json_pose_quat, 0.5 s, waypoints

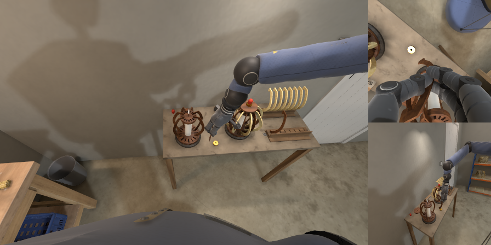R 582 -82 229, 8 16 -98, -74 67 5, 0, tips 0 -6 174, 15 3 175, -15 7 177. Base. Head 8 53. Camera 131 4 871, 60 9 -80, 14 -99 0
{"arm": {"position": [0.582, -0.082, 0.229], "rotation": [0.067, -0.401, 0.912, 0.057], "gripper": 0.000, "thumb": [0.000, -0.006, 0.174], "index": [0.015, 0.003, 0.175], "middle": [-0.015, 0.007, 0.177]}, "base": [0.000, 0.000, 0.000], "head": [0.136, 0.921]}

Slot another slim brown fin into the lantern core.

{"arm": {"position": [0.576, 0.042, 0.218], "rotation": [0.071, -0.351, 0.932, 0.055], "thumb": [0.000, 0.016, 0.162], "index": [0.015, -0.013, 0.166], "middle": [-0.015, -0.019, 0.163]}}
